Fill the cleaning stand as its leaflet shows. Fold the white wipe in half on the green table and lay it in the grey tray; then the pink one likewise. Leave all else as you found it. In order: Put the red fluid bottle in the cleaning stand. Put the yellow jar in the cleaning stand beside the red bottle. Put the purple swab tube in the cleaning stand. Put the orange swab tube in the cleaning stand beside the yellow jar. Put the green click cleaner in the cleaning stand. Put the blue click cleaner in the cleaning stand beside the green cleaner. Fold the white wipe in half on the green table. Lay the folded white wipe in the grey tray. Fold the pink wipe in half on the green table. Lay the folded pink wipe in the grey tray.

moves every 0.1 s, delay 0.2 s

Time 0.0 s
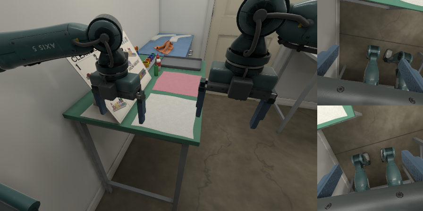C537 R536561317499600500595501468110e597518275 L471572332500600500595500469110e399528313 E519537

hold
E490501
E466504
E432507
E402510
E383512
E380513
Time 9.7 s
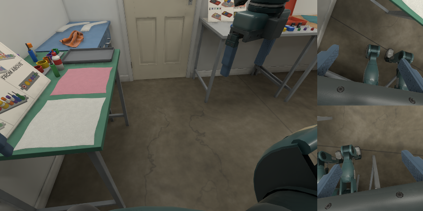C542 R550549340500600500590500544110e608520301 L407570285500600501590500543110e368526222 E475542

B503491510
B503491510
B503491510
B503491511
B503490512
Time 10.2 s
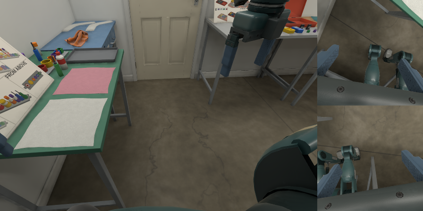C542 R550549340500600500590500544110e608520302 L407570285500600501590500543110e368526222 E475542

B503490512
B503490511
B503490511
B504490511
B504490511
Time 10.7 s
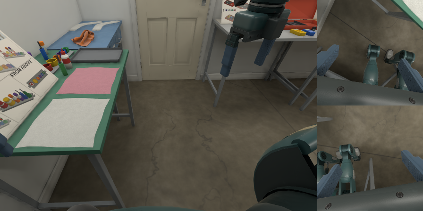C542 R550549340500600500590500544110e609520302 L407570285500600501590500543110e368526222 E475542

B503490511
B503491511
B503491510
B503492509
B502492509
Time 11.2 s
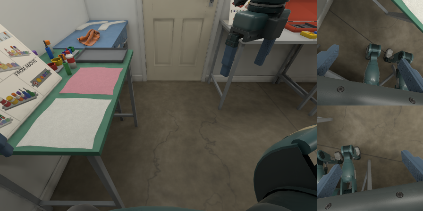C542 R550549340500600500590500544110e608520302 L407570285500600501590500543110e368526222 E475542

B502493508
B502493508
B502494507
B502495506
B501496505
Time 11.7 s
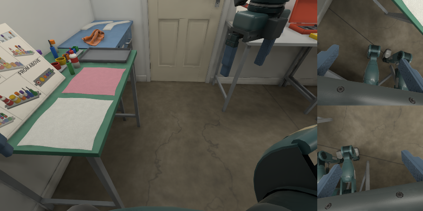C542 R550549340500600500590500544110e608520301 L407570285500600501590500543110e368526222 E475542

B501496504
B501497503
hold
B500499501
hold
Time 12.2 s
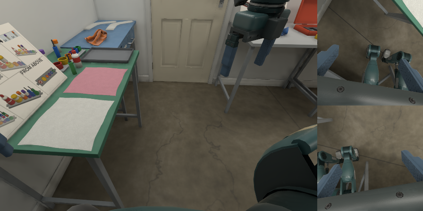C542 R550549340500600500590500544110e608520301 L407570285500600500590500543110e368526222 E475542

hold
hold
hold
hold
hold
hold
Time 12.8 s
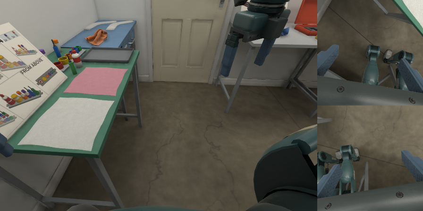C542 R550549340500600500590500544110e608520301 L407570285500600501590500543110e368526222 E475542

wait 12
B503498500
B511493500
B524485500
B536478500
B544472501
B547470501
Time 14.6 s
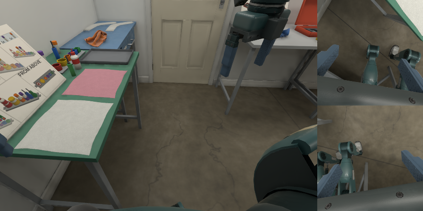C542 R550549340500600500590500544110e609520304 L407570285500600501590500543110e368527225 E475542

B545471500
B539475500
B530481500
B519488500
B507496501
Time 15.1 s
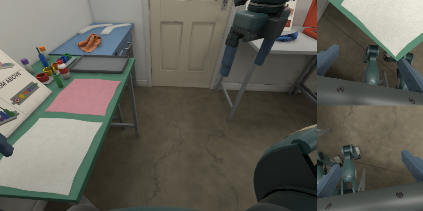C542 R550549340500600500590500544110e609520302 L407570285500600500590500543110e368526223 E475542

B500499502
B499498505
B502494508
B504492511
B505489514
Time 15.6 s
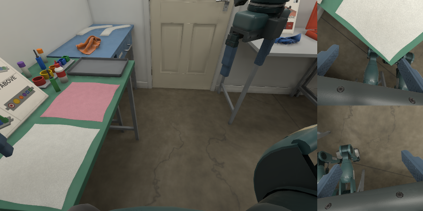C542 R550549340500600500590500544110e608520302 L407570285500600501590500543110e368526222 E475542

B505487517
B506485520
B507484522
B508482525
B509480528
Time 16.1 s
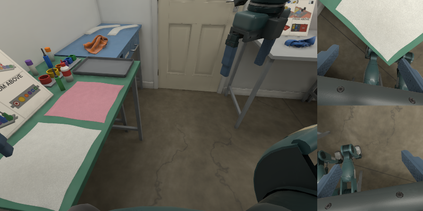C542 R550549340500600500590500544110e608520303 L407570285500600501590500543110e368526222 E475542

B510478530
B511476533
B511474535
B512473538
B513472540
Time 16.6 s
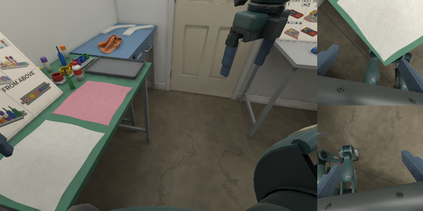C542 R550549340500600500590500544110e608520301 L407570285500600501590500543110e368526222 E475542

B514470542
B514468543
B514467545
B515466547
B516466548
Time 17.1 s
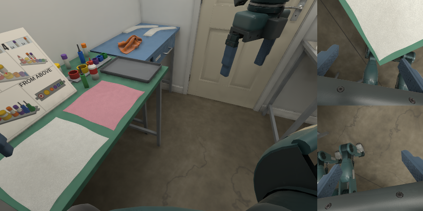C542 R550549340500600500590500544110e608520301 L407570285500600501590500543110e368526222 E475542

B516465549
B517464551
B517462552
B517462553
B518462553
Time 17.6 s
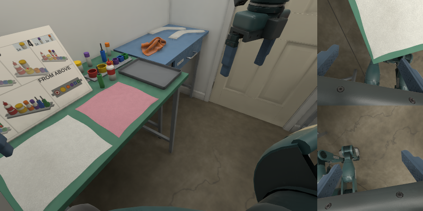C542 R550549340500600500590500544110e608520305 L407570285500600501590500543110e369526221 E475542

B518462554
B518461554
B518461554
B518461554
B518461554
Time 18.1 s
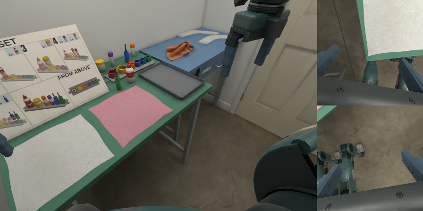C542 R550549340500600500590500544110e608520305 L407570285500600501590500543110e369526221 E475542

B518461554
B517462553
B517463552
B517463551
B517463551
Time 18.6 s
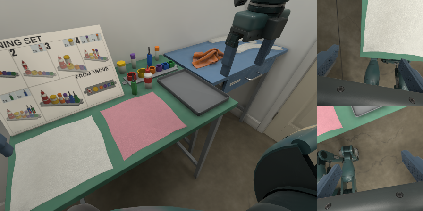C542 R550549340500600500590500544110e608520305 L407570285500600501590500543110e369526221 E475542

B516464550
B516466548
B515467546
B514468545
B514469543
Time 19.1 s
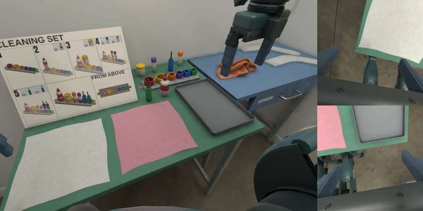C542 R550549340500600500590500544110e608520304 L407570285500600501590500543110e369526221 E475542

B514470541
B513471540
B512473538
B511475535
B510477532
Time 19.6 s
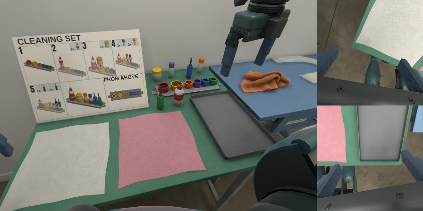C542 R550549340500600500590500544110e608520303 L407570285500600501590500543110e369526221 E475542

B509478530
B508480527
B508482525
B507484522
B506486519
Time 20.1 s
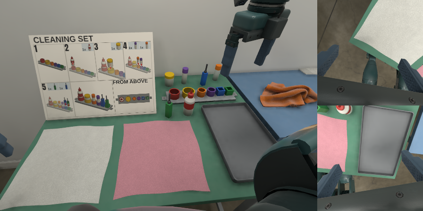C542 R550549340500600500590500544110e608520301 L407570285500600501590500543110e368526222 E475542

B505488516
B504490514
B503493511
B502495507
B501497504
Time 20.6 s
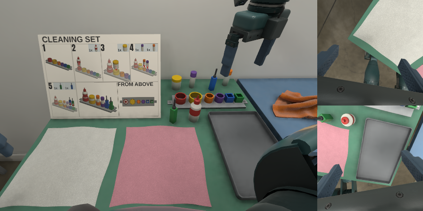C542 R550549340500600500590500544110e608520301 L407570285500600501590500543110e368526222 E475542

hold
hold
R498501500500499500460
R492509504500496500460e497501505
R485518508500492500460e493502511
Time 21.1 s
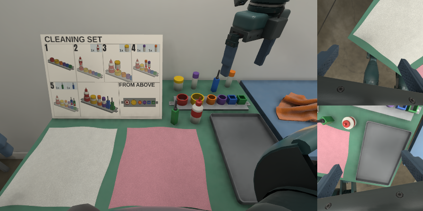C542 R550549340500600500590500544110e608520301 L407570285500600501590500543110e368526222 E475542

R476528512500488500460e488500516
R470534515500484500500
R469537515500484500500
R472536514500486501500
R481530510500490501500e488505514
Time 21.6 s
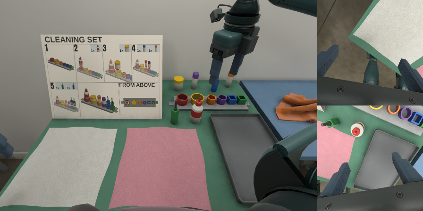C542 R537565347501600500577499564064e601518310 L407571285500600501590500543110e368526222 E475542

R490522505500494501500
R497512502
hold
R500500500
hold
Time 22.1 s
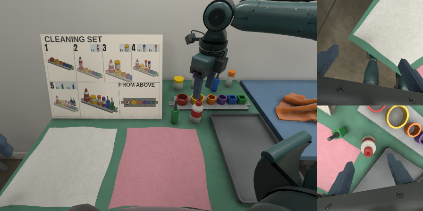C542 R532575350500600500570500572060e597520314 L407570285500600501590500543110e368526222 E475542

R499501500
R497510499
R495520499
R496528500
R499533500e499514505
R500534499
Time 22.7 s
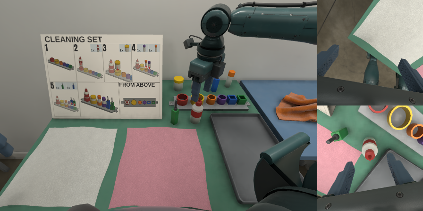C542 R530580350500600500570500571060e596522315 L407570285500600501590500543110e368526222 E475542

R500533499500500500500
R500527500
R500520500
R500511500
hold
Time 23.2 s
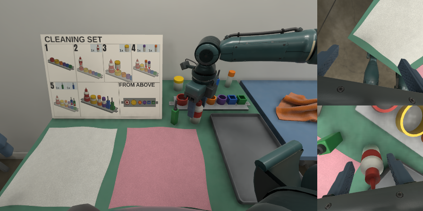C542 R530597349500600500570500571060e595528318 L407570285500600501590500543110e368526222 E475542

hold
hold
R500499500500500500473
hold
R500500500
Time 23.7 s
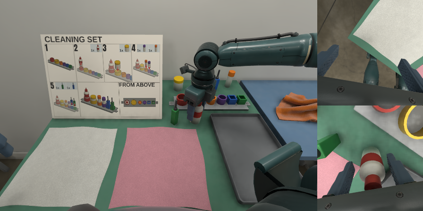C542 R530599349500600500570500571050e595528318 L407570285500600501590500543110e368526222 E475542

hold
hold
hold
R500494500500500500495
R500484500
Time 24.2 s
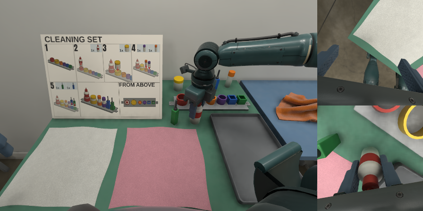C542 R530599349500600500570500571036e595528318 L407570285500600501590500543110e368526222 E475542

R498472503
R496463509
R492467520e486484507
R485481535
R482494543
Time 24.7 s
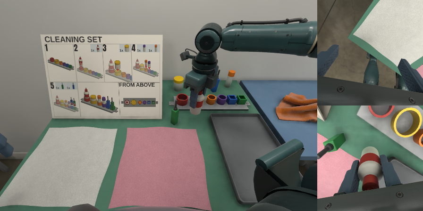C542 R527584356500600500570500571036e593523318 L407570285500600501590500543110e368527222 E475542

R482501543
R486506534
R491512520
R496512509
R499506503
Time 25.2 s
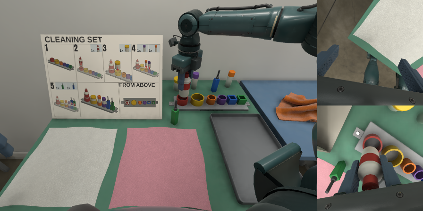C542 R520586373500600500570500571036e578522327 L407571285500600501590500543110e368526222 E475542

hold
hold
R502504501e499498500
R504507502
R502507503
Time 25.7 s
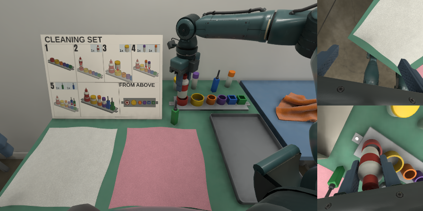C542 R520588374500600500570500571036e578522327 L407571285500600501590500543110e368526222 E475542

R500508502
R499511500
R500513499
R500514500
R501514500
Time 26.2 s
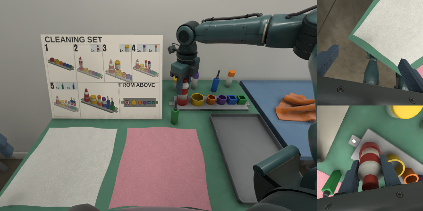C542 R521593374500600500570500571036e577524328 L407570285500600501590500543110e368526222 E475542

R500509500
hold
hold
R500503500500500500532
hold
hold
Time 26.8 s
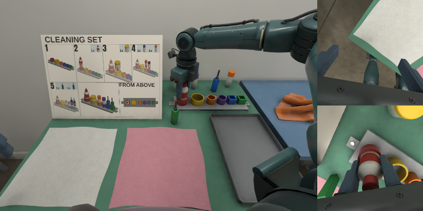C542 R521597375500600500570500571036e577526329 L407570285500600501590500543110e368527222 E475542

hold
hold
hold
R500498500
R500488500
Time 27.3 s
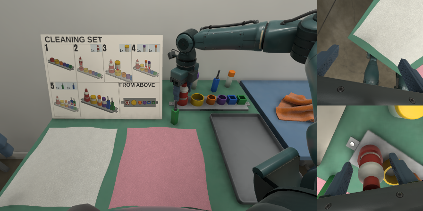C542 R521597375500600500570500571068e577526328 L407570285500600501590500543110e368526222 E475542

R500476500
R500463500e500484496
R500457503
R498465513
R497481525
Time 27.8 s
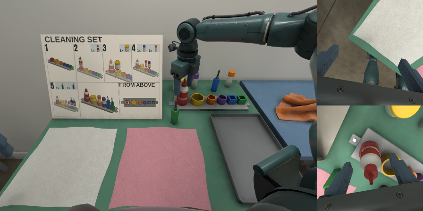C542 R521585375500600500570500571068e577520327 L407570285500600501590500543110e368526222 E475542

R497501536
R496517542
R496525542
R496527537500500500500
R498525525
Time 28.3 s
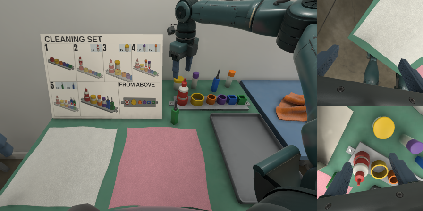C542 R519582392500600500570500571068e562524333 L407570285500600501590500543110e368526222 E475542

R499521512e484510504
R500512505
hold
hold
hold
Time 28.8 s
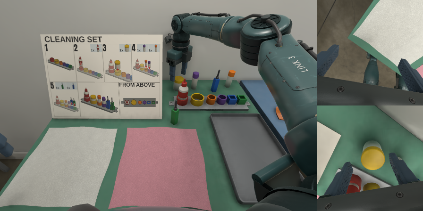C542 R519592401500600499570500571068e553530335 L407570285500600501590500543110e368526222 E475542

R502508501
R503516501
R502518501501500500500
R501514501
R500508500
